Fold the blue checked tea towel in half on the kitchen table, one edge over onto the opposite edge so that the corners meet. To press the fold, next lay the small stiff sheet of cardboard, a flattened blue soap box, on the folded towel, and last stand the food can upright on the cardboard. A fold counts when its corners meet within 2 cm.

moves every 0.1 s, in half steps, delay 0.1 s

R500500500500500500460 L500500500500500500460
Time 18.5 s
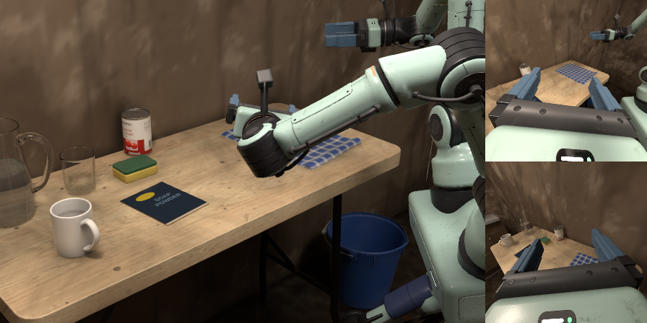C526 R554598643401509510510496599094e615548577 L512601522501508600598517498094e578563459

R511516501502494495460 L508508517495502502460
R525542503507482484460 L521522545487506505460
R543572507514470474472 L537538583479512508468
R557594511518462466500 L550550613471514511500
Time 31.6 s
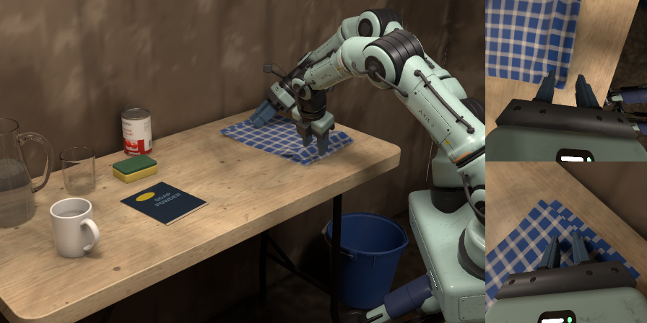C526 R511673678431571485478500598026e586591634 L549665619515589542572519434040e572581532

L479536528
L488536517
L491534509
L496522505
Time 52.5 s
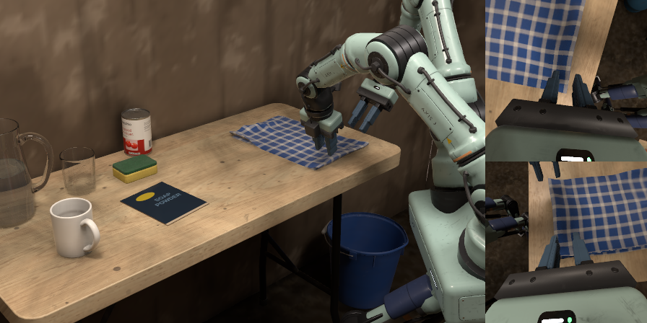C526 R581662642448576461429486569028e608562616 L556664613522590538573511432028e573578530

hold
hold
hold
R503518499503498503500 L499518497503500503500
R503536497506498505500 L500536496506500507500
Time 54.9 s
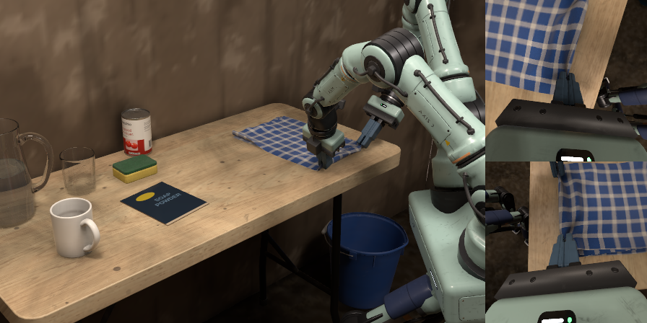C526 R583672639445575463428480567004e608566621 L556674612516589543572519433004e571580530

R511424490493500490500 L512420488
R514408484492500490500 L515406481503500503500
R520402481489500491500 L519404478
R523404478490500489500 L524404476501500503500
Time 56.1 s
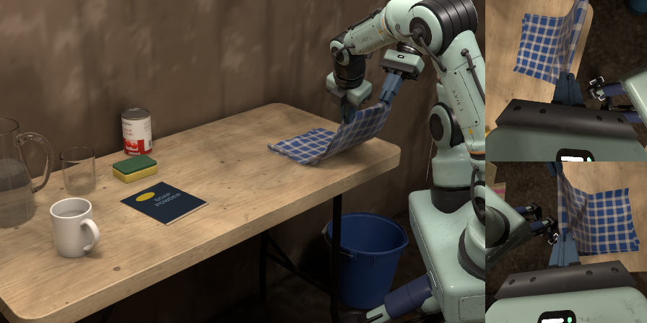C526 R593637630456577454427500569004e613551595 L566638602513588546571524434004e585559511

hold
hold
R497500503 L497500501
R484500515 L485500513501500503500
R471500529 L470500528503500503500
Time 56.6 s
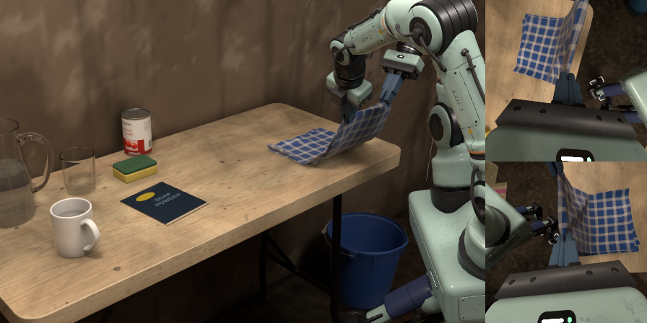C526 R593637630457577453427500568004e613552595 L566638603512588546571525434004e585559511

R455500545 L453502545504500506500
R443502557 L443502557506500507500
R435502565 L435504565507500508500
R432506568 L433504569509500509500
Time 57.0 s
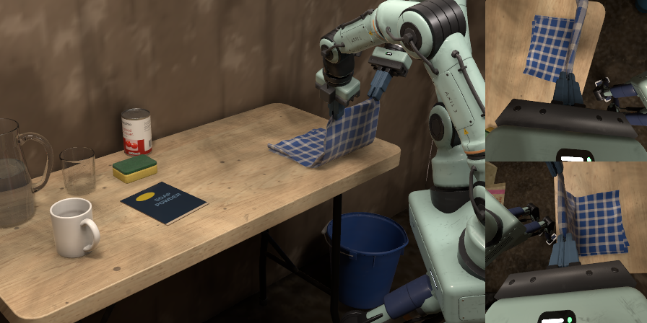C526 R586638638457577453426500568004e611553600 L559639610510587548570528435004e583562516

R433514569 L433514569509500509500
R434524567 L434524567509500509500
R437538566 L437538566509500509500
R437548566 L438550564509500509500
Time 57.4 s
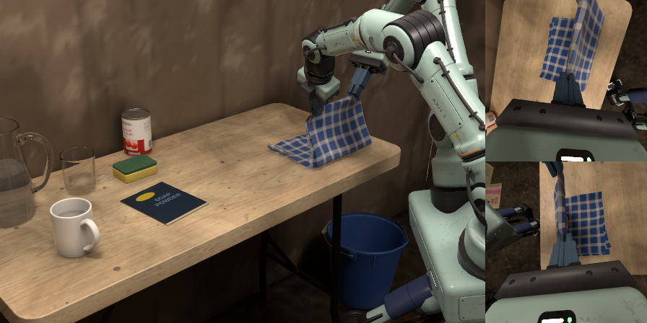C526 R575640649457577453426501568004e608558610 L548641621506585552569534436004e578571525

R436556563e479554570 L441556561509500509500
R438560564 L442560559509500509500
R439564562 L446562555509500509500
R443564557 L450564552508498510500
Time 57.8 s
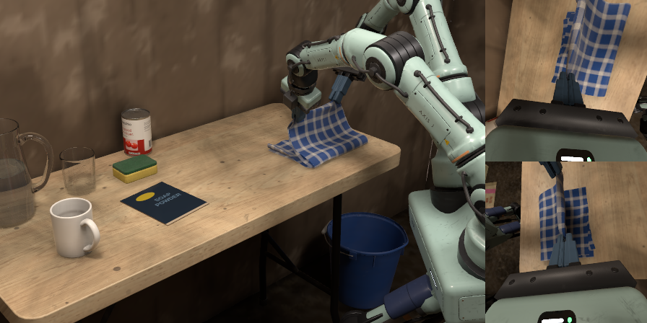C526 R564649660457577453426501568004e604567622 L538650632502583556567540437004e573582534

R452564548 L459564543507498508500
R463562538 L467562533507500508500
R475558526 L476558524506500507500
R483554518 L483554518506500507500
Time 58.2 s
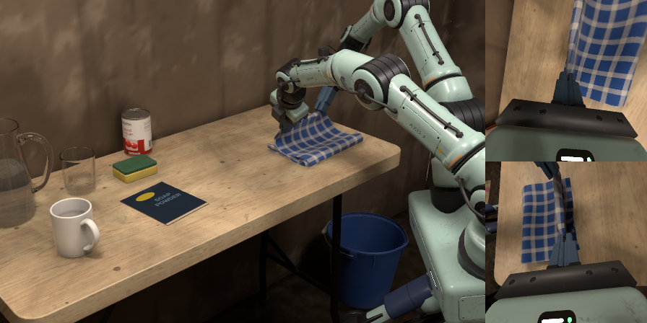C526 R556660668457577453426500568004e600578631 L531661639499581559565546439004e569595541

R488548512 L488548512
R491542509 L492542507503500503500
R496528505 L494528504
L497516501502500501500
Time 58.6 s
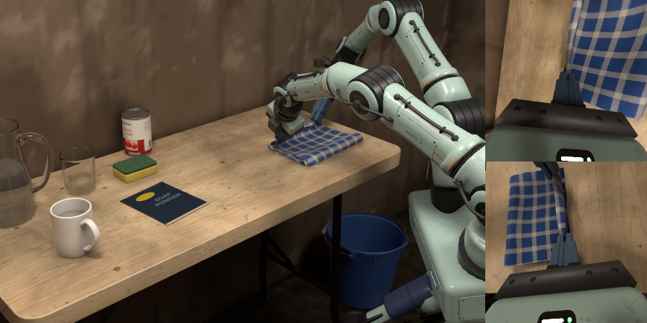C526 R554668670457577453427500568004e599584635 L529669641496579561564549440004e568601543

R499504502
hold
hold
hold
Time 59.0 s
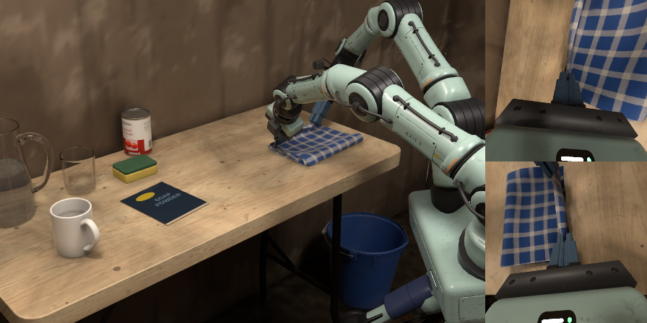C526 R554669670456577453427500568004e598585636 L529669641496578562564550441004e568602543

hold
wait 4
R504478495 L507480494496500498500
R511452490 L513456491495500496500
R519428482 L522430481493500492500
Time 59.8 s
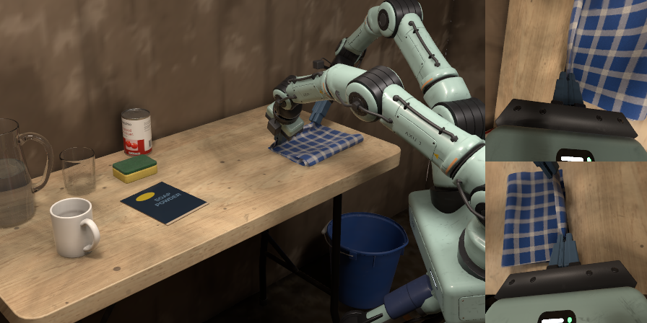C526 R554668670456577453427500568004e598585636 L529668641496579561564549441004e568602543

R527420475 L527420475490500489500
R535420467 L535418467487500485500
R542422462 L539422463485500484500
R547426455 L546424457488500488500
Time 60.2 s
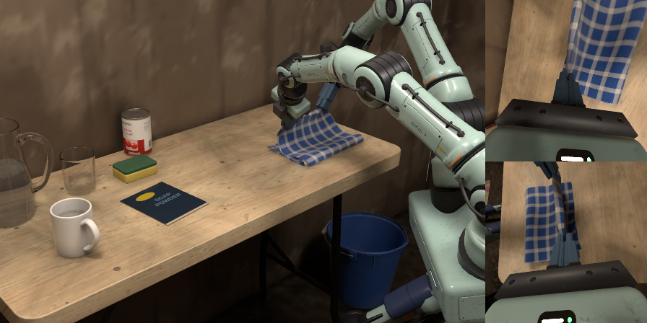C526 R559655665456577453427500568004e601576630 L533656636501582557567541438004e570594541

R548428452 L548428452
R549432445 L549432445498500499500
R551440442 L552440440
R558456436 L559456434
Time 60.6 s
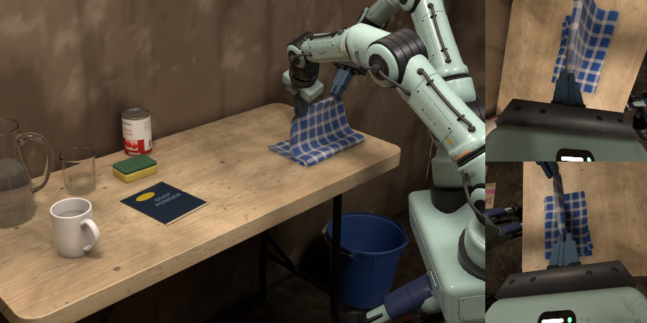C526 R567643657456577453427500568004e605566620 L541644628504584553568537437004e574581534

R564478437 L563476434502500501500
R555508446 L555508446
R539532463 L540534461
R522534481 L523536480
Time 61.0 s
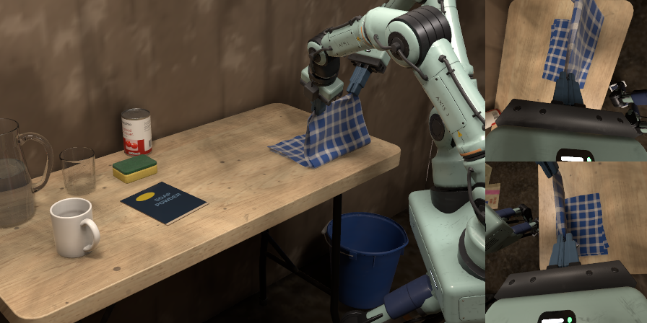C526 R576639647456577453427500568004e608558610 L551640618504584554568538437004e579568523

R510522493
L503506499
L501502498499500502500
hold
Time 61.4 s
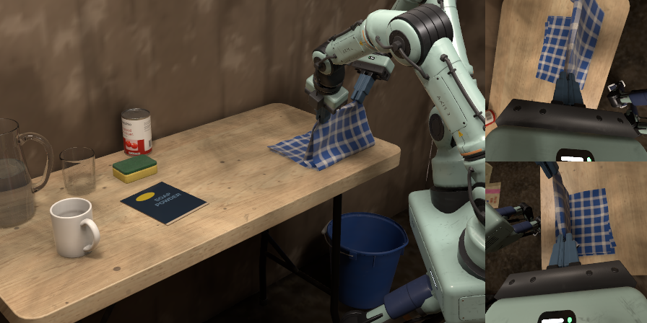C526 R578643646456577453427500568004e608558610 L553644616504584554568538437004e579567521

hold
hold
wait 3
R480518519 L480516519
R458534538 L458532538502500501500
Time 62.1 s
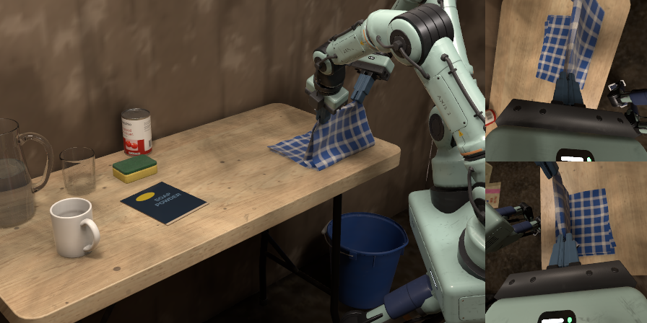C526 R578643646457577453427500568004e608559610 L553644616503584554568538437004e580567522

R443550553 L443550553
R440556558 L440556558
R446556556 L446556556504500502500
R448558555 L448558555
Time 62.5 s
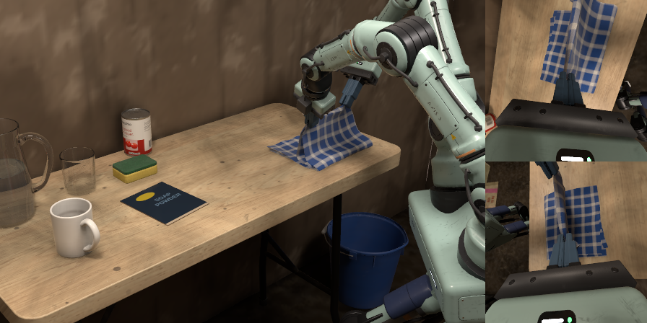C526 R571650653457577452426501568004e606564618 L546651624503584554568538437004e575575529

R449560554 L449558554503500503500
R453560551 L453560551
R459554543 L459554543
R465550537 L464548536504500502500
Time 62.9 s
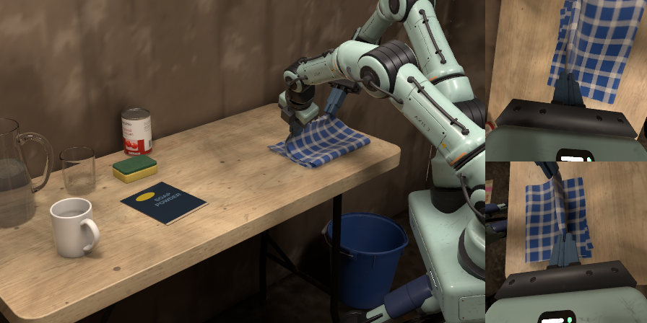C526 R562660662457577452426501568004e601574628 L537661633502583555567540437004e571589538

R469544530 L471540531506500505500
R476538524 L474534523509500509500
R484526515 L484522515
L492512507504500506500
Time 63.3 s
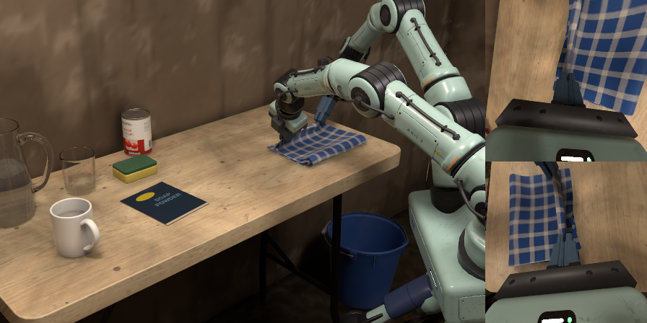C526 R556667667457577453426500568004e599582634 L532668638501582557566543438004e568600543

hold
hold
R500500500
hold
